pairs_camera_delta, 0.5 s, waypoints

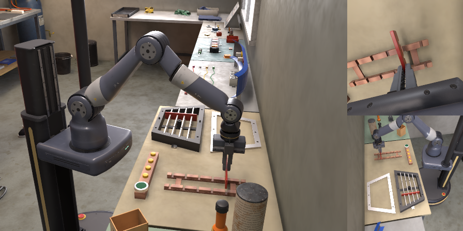R 192 186 1260, -2 91 42, 99 7 -11, 5. Camera 1579, 2 -90 -43

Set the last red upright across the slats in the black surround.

position x=-32 y=-54 z=+59 rotation rx=+0.5 ry=-13.7 rz=-6.7 grip=-5
